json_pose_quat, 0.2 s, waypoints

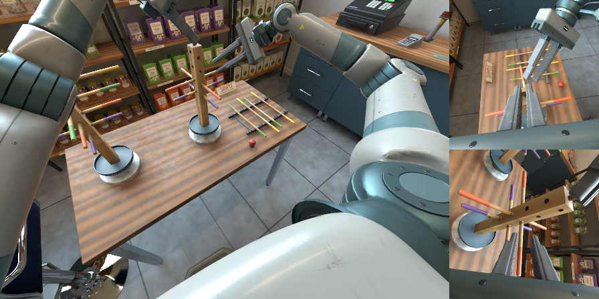R 701 -336 1112, 51 62 -59, 74 4 68, 26. L 718 -256 1211, 6 -64 -77, -100 -10 0, 9. Base. Camera 122 -40 1421, 54 -30 -79, -49 -87 0
{"right": {"position": [0.701, -0.336, 1.112], "rotation": [0.027, 0.527, 0.721, 0.450], "gripper": 0.026}, "left": {"position": [0.718, -0.256, 1.211], "rotation": [0.227, 0.696, -0.633, 0.252], "gripper": 0.009}, "base": [0.000, 0.000, 0.000]}

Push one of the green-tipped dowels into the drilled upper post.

{"right": {"position": [0.691, -0.359, 1.107], "rotation": [0.021, 0.605, 0.666, 0.436]}, "left": {"rotation": [0.227, 0.696, -0.633, 0.253], "gripper": 0.000}}
